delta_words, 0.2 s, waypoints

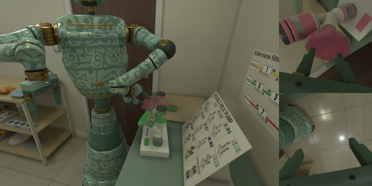R -352 276 479, 1 100 1, -24 1 -97, 94. L 32 367 734, 64 59 49, -71 70 8, 42. Base. Camera 1366, 0 40 91, 100 0 0

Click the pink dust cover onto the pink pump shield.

R right 0 L left 4 up 3 near 3 tipaway 0
